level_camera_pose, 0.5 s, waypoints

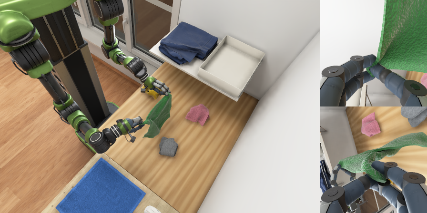R -48 934 467, 64 58 51, -45 82 -36, 0, tips 0 2 142, 12 6 148, -12 -5 143. L 86 936 656, 82 3 -57, -2 100 2, 0, tips 0 3 144, 12 -4 147, -12 -3 146. Base. Camera 1241, 4 85 52, 100 -5 0
R488734367564558551455582464000t500500500i500500500m500500500 L521734414582503443498600502000t500500500i500500500m500500500 B500500500

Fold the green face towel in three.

Rt500522484i500473484m500483489 Lt500471479i500525485m500524486 B499500500
